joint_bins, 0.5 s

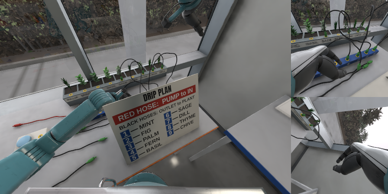R joints 139 12 -125 78 79 -86 41, 604 -210 407, 0 -71 -71, 100 0 0, 4, tips 15 33 125, 15 60 126, 6 43 74. L joints 35 29 -43 111 24 -67 90, 518 70 79, 9 -66 -74, -92 -34 20, 13, tips 15 -27 124, 15 -67 126, 6 -44 74. Torso joints 302. Base. Head 0 50. Camera 147 0 553, 64 0 -77, 0 -100 0

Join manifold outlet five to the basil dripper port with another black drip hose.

128 128 128 128 128 128 128 10 128 128 128 128 128 128 128 128 128 139 97 110 89 112 133 131 34 128 128 128 128 128 128 128 128 128 128 128 128 128 128 128
